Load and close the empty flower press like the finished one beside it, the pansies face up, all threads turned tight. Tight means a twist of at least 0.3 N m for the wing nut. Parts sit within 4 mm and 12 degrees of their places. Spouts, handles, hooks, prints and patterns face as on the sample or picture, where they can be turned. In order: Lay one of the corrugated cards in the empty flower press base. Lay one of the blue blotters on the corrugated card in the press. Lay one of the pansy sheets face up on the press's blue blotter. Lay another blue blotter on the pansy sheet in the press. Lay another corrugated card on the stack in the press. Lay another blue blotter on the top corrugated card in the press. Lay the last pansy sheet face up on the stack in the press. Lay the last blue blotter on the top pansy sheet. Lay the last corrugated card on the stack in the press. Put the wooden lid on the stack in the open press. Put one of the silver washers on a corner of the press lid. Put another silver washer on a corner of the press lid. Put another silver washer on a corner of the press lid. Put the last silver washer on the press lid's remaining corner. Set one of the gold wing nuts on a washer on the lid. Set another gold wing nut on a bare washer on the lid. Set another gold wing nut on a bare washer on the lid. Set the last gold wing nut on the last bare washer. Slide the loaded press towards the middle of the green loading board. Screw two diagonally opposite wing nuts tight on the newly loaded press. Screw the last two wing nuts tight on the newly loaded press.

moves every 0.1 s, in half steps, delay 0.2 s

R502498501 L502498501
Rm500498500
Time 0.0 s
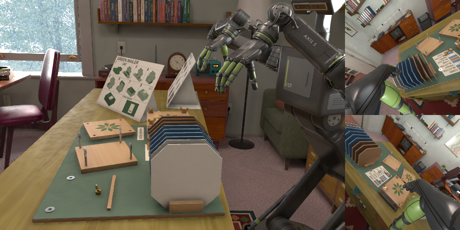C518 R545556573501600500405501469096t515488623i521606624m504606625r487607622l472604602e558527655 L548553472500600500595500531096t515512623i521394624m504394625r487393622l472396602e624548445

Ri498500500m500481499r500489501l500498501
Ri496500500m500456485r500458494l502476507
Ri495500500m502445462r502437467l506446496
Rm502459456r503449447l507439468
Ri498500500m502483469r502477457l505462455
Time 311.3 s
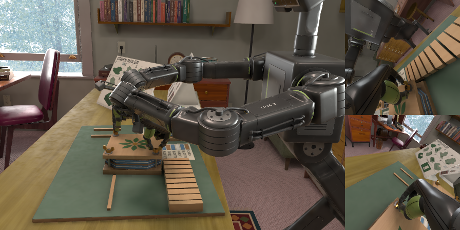C518 R451604518482598497484500599000t513539622i517553623m507544569r490541561l479540556e520555546 L490604480489592538404501471008t515469625i515437626m506456574r490460566l479461559e528564413

R503500504500502500500t502495501i499505501r500501500l500500499
R503500504i499505501m500500501l500500501
Rt502496501i499505502m500499503r500500502l500499502
Rr500499503l500499502
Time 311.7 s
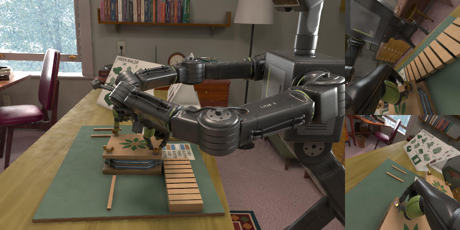C518 R452604517481598499492499600001t513535623i516557624m507544567r490542560l479540554e520555543 L490604480489592538404501470007t515469624i515437626m506456574r490460566l479461559e528564413

Rt501500501i500499501m500500503l501499502
L503498504
Rr499500501l500500501 Li500500499
Rt501501500i500499500m499500501l500500501
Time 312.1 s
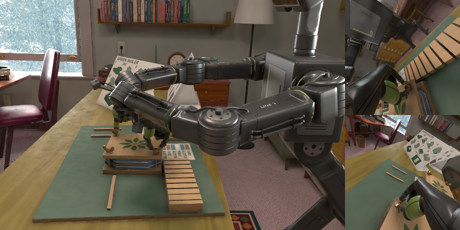C518 R452604517481598499492499600004t514533624i516560626m507543571r491541563l479539557e520555543 L490604480489592537404501470007t515469624i515437626m506456574r490460566l479461559e528564413

Rr500500501
Rm500500501r500500501
R503498504500498500500 Li500500501
R501494503501466494500r500500501l500500501 L504494505492466498500
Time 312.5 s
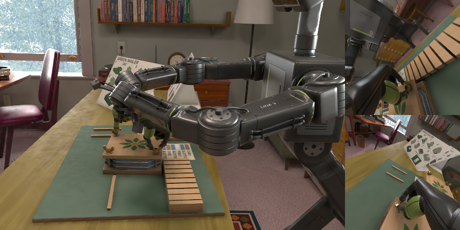C518 R452604517481598499492500600004t514533624i516559626m506544572r490541564l479539558e520555543 L490604480489592537405501470007t515469624i515437625m506456574r490460566l479461559e528564413

R498490504503422486500 L505488507482420491500
R500484504506396483500t501502500e499482598 L505484507479394485500t500500499e527486442
R500482504510388485500t500497500i499504500m500500502r500500502l500500501e506478595 L504482509480386481500t501501500e527480447
R500484500514390487500e510482581 L501482507489388478500e522474457
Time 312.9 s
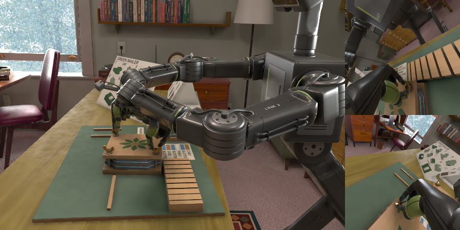C518 R451603518491599495446500584002t515534624i516559626m507544572r490541565l478539559e520553557 L490602481480596519430500429006t514468624i515437626m506456574r490460566l479461559e532563404

R501486498514394489500e513488567 L499484506494392477500
R501488498515398492500e513494558 L496488503497398476500
R501492498515402497500e514500552 L497494501501402476500
R504496497515406501500e513500545 L499496502505404478500e509484487
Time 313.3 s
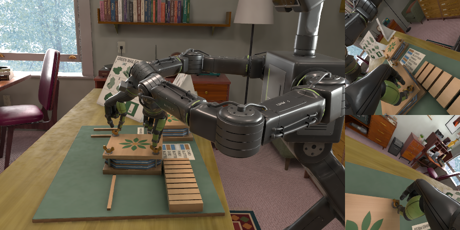C518 R451600517501600503402500520007t515531624i515562626m507544574r490540566l478539559e522550573 L489600481490599500502500400007t515469624i515437626m506456574r490460566l479461559e536556396

R505500498514408503500 L500498500510406480500
R504500500515408505500e514500534 L501498498511406483500
R504498500512410508500 L501498498514408485500e505504494
R506496501511414510500 L502498496515410488500
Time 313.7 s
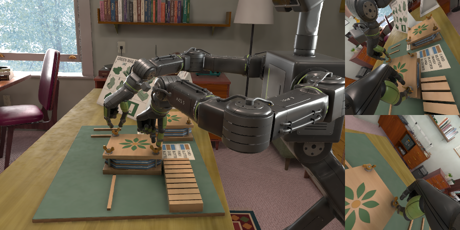C518 R452600517493599513412500453008t515531624i515562626m507544574r490540566l478539559e525550582 L489599481504600504566500425007t515469624i515437626m506456574r490460566l479461559e539553393

R506500501511416510500 L500500496516412490500
R505498503508416511500 L502498496519414494500
R506500505504416513500 L504500497520416497500
R506500505503414515500 L505500498521414499500
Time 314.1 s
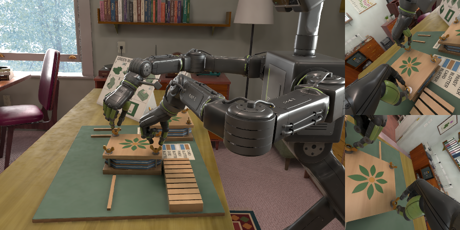C518 R452600517478597511456500410008t515531624i515562626m507544574r490540566l478539559e526553585 L489599481504598520598500480007t515469624i515437626m506456574r490460566l479461559e539556393

R504498505503410517500 L507498499519412503500
R504498505501408516500e484532452 L507500499518410505500e467516551
R505498503499434511500 L507500499512434506500
R504500500498472504500 L504498500505470503500
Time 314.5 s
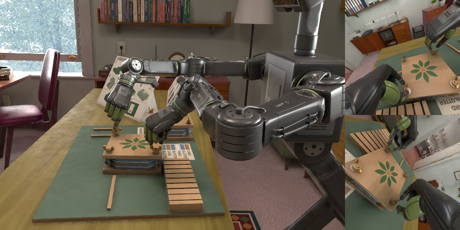C518 R452600518466594496512500401008t515531624i515562626m507544574r490540566l478539559e526559583 L490599480488594531593500536007t515469624i515437626m506456574r490460566l479461559e536560398

R502498501501494503500
L503498499
hold
hold
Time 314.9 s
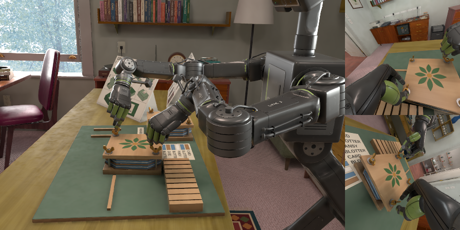C518 R452600518464593488532500405008t515531624i515562626m507544574r490540566l478539559e524561578 L490599480479593531583500555007t515469624i515437626m506456574r490460566l479461559e532561403

hold
R503498499
L503500499
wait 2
R502514501500502500500 L500514500
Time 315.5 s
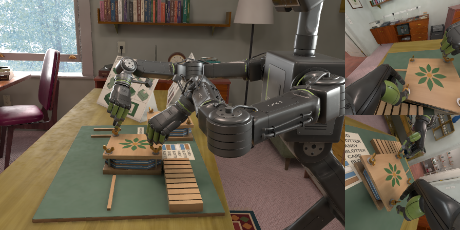C518 R452600518464593488532500405008t515531624i515562626m507544574r490540566l478539559e524561578 L490600480480593531584500555007t515469624i515437626m506456574r490460566l479461559e532561403

R502530501501508498500 L500528500498508499500
R501524498501540494500 L498522499492540498500
R500504496502572487500 L496506500485574495500
R503496495500586487500 L497496501480588495500e526470457
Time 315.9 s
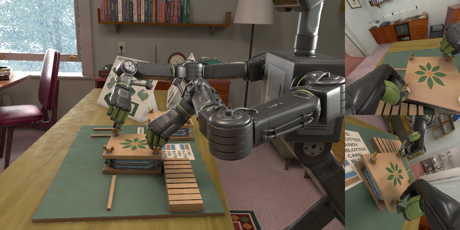C518 R452604518465593491526500403008t515531624i515562626m507544574r490540566l478539559e525564580 L489604481482593531587500550007t515469624i515437626m506456574r490460566l479461559e534563401

R500496496496588487500 L499494502480590499500
R497496496494588486500 L498494504481590502500e515462474
R496498498491590487500i500500499 L500496504482590504500
R498496499490592488500t501501500 L500496504482590509500t498499500i500501499
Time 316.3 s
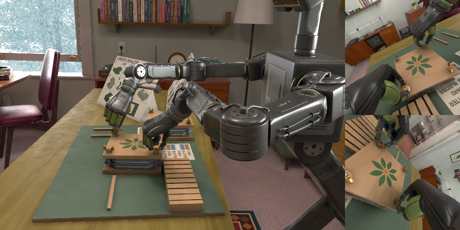C518 R452605518475596509465500406008t514530624i515563626m507544574r490540566l478539559e527560585 L489604480503598522599500488008t516470624i515437626m506456574r490460566l479461559e539556393

R497496501489590490500 L502496505485590512500
R497496501488590494500 L504496506486590515500e495490506
R498498504485590495500 L504496505487590516500t498499500
R500498504484590496500t501501500 L505496503491590518500
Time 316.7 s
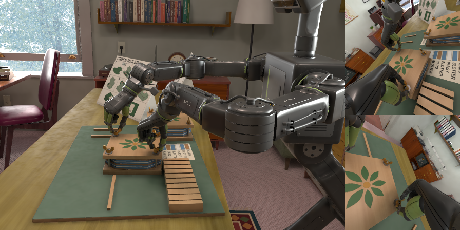C518 R452605517490599514419500441008t514530624i515563625m507544574r490540566l478539559e526558583 L489604481506600507577500436008t516470625i515437625m506456574r490460566l479461559e539554392

R500500504485590499500 L506498501495592520500
R501498503484594501500 L506496501497596523500e488554523
R503498504484600505500i500500501 L505498498501604525500e485572535
R504498505484606510500 L506500496505608525500
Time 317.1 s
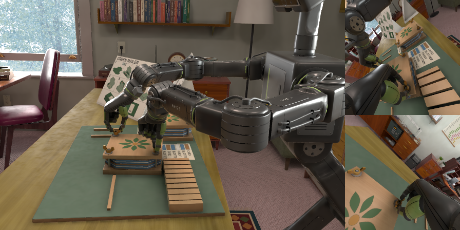C518 R451605518500600505400500503008t515531624i515563625m507544574r490540566l478539559e523558576 L489604481495600499521500402008t515470625i515437625m506456574r490460566l479461559e538555395

R505498503485610512500 L505500496512612524500
R506498501486612513500 L503500495516614522500t499499499
R507498499489612517500e495498394 L501502494520614519500
R507496499495586513500t502502500e500478412 L500498496516588513500
